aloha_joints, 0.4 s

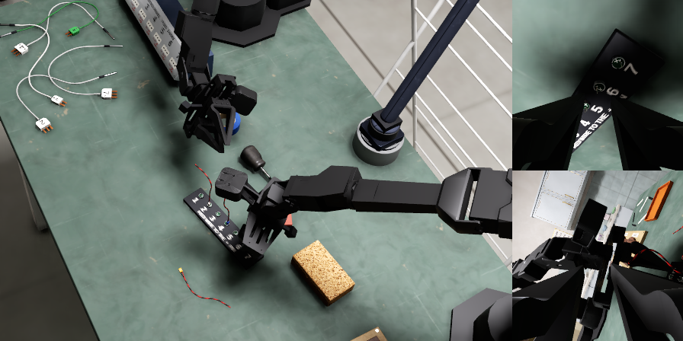R joints 41 18 127 138 64 88, 349 -61 157, 22 98 3, 42 -6 -91, 20. L joints 53 24 95 0 41 -1, 367 66 38, 20 -27 -94, 81 59 0, 20. Camera 817 582 1227, -37 -43 -82, -84 53 10
[0.919, 0.421, 1.665, 0.006, 0.710, -0.025, 0.30, 0.711, 0.312, 2.213, 2.417, 1.117, 1.530, 0.30]

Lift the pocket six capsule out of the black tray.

[0.885, 0.449, 1.642, 0.133, 0.720, -0.373, 0.30, 0.711, 0.312, 2.213, 2.416, 1.117, 1.531, 0.30]
